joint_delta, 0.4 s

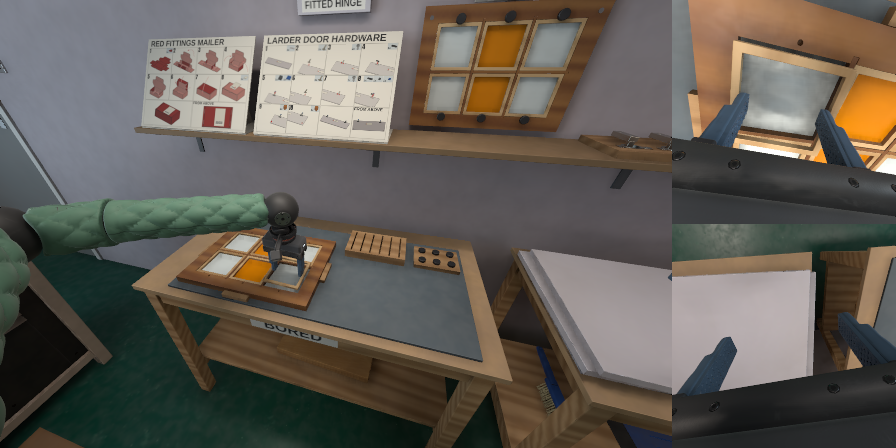R joints -59 85 81 126 101 -109 33, 484 -559 286, 0 0 -100, 0 100 0, 110. L joints 87 52 -94 118 81 -86 58, 681 208 58, 6 4 -100, 17 98 5, 73. Torso joints 444. Base. Head 6 32. Camera 147 8 565, 84 9 -54, 10 -99 0

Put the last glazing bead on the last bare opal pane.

L496502498499496502499503 B500500500
